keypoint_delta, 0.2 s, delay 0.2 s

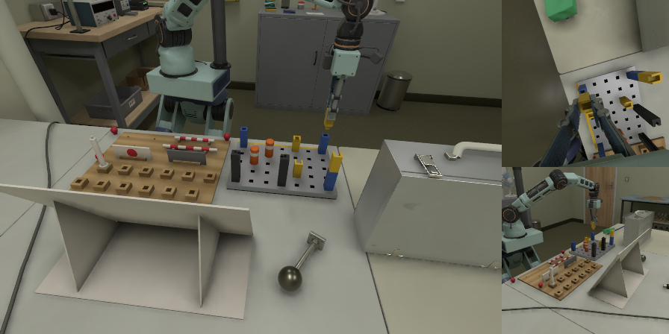R 254 354 718, 1 100 -1, -12 -1 -99, 23. Base. Camera 533, 2 63 78, 100 -3 0

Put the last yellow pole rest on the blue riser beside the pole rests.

R503516505499500489502500511
